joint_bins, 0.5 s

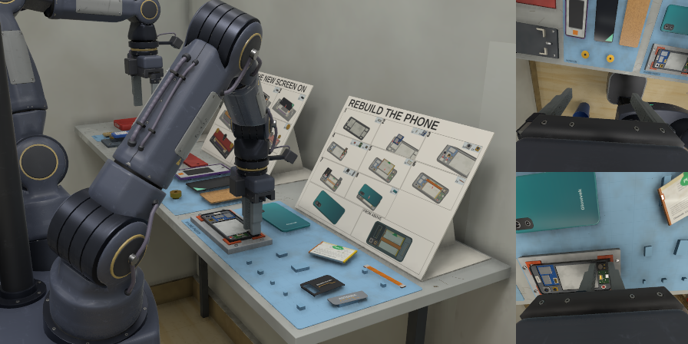R joints -25 43 7 97 -28 54 52, 438 -3 33, 0 0 -100, -6 -100 0, 22. L joints -5 -3 -11 96 -21 85 -5, 355 346 241, 0 0 -100, 0 -100 0, 110. Torso joints 508. Base. Camera -146 -949 515, 51 80 -31, 85 -53 0

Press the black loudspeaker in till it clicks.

128 128 128 128 128 128 128 0 128 128 128 128 128 128 128 255 128 128 128 128
